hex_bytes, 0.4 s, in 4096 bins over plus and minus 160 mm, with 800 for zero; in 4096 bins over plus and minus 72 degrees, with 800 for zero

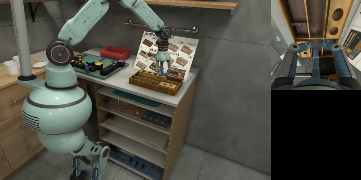R 183 469 1042, 8 100 -3, 87 -6 50, 14, tips 0 -15 147, 13 8 146, -13 8 146. Base. Camera 1390, 1 50 87, 100 -2 0

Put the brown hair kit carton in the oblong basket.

95673870680880E87D8F58006B580093A8BD8026C78BB800800800800
